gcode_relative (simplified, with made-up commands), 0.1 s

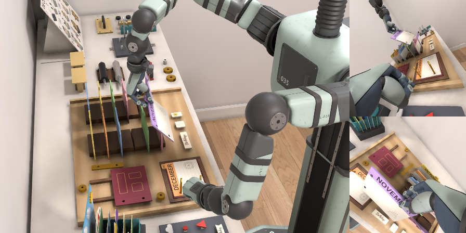R 427 -305 223, -54 24 -80, 77 -24 -59, 0, tips 13 34 105, 20 46 105, 5 46 105, -8 36 47. L 423 12 101, -21 -32 -92, -30 92 -25, 0, tips 18 -37 68, 14 -41 105, 5 -36 63, -8 -34 56. Base. Camera 905 812 1087, -36 -71 -60, -89 45 1

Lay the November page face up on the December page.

T1 G91 G1 X-2.1 Y10.9 Z-2.5 A1.0 B4.1 C0.1 S0.0
